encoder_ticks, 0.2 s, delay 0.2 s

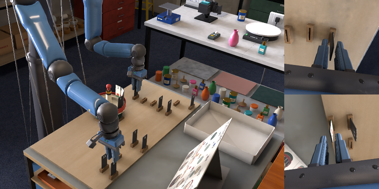R joints 12 41 51 6 -91 -102, 664 -312 122, 4 10 -99, -100 0 -4, 18. L joints 0 -9 115 0 -106 90, 376 216 78, -1 0 -100, -100 -1 1, 18. Torso joints 830. Base. Camera 1314 -1081 1066, -48 69 -54, 80 60 6
2180,2520,2630,2117,1009,892,18,2049,1949,3352,2047,839,3075,18,830,0,0,2048

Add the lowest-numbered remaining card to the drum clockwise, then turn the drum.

2180,2520,2630,2117,1009,892,18,2048,1942,3327,2047,874,3074,18,830,0,0,2048
